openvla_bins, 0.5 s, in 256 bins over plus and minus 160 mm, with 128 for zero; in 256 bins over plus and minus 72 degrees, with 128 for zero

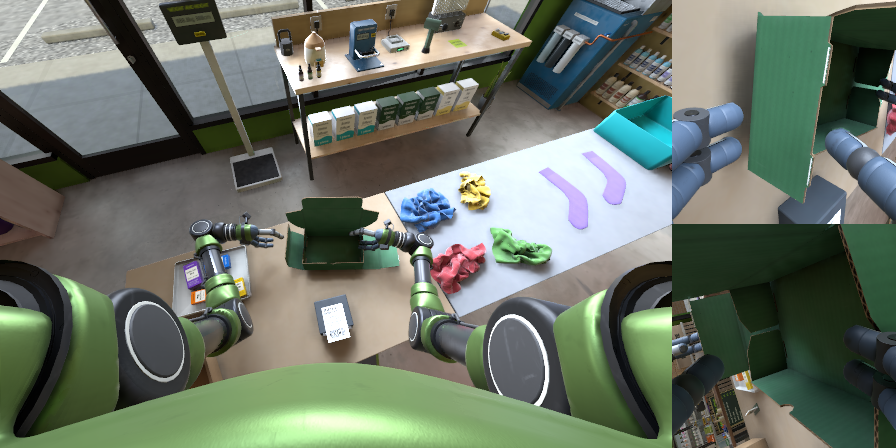R 86 61 915, -84 8 54, 49 52 70, 73, tips 0 -46 145, 12 44 147, -12 44 147. L -236 60 881, 68 24 69, 72 -37 -59, 50, tips 0 34 146, 12 -33 147, -12 -33 147. Base. Head 0 60. Camera 1735, 0 -50 -87

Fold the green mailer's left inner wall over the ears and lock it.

128 128 128 128 128 128 188 128 128 128 128 128 128 128 127 127 118 147 159 130 129 121 49 128 115 125 128 137 126 128 138 126 128 128 128 128 128
